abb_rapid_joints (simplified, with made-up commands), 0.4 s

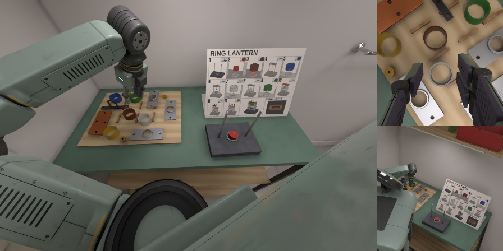R joints -54 111 68 118 84 103 -97, 678 -20 161, 33 22 -92, 52 -85 -1, 46. Torso joints 618. Base. Head -27 52. Camera 223 -34 480, 55 -28 -79, -45 -89 0
MoveAbsJ [-54.1,110.9,67.7,118.0,84.3,102.8,-97.2], v10, fine, tool0;
g_MoveTo 45.5;
Set_torso [617.5];
Set_base [0.0,0.0,0.0];
Set_head [-27.0,51.9];

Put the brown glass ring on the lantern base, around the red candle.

MoveAbsJ [-53.7,107.7,76.5,113.4,92.3,100.6,-102.5], v200, fine, tool0;
Set_torso [618.5];
Set_base [-0.2,-0.1,0.0];
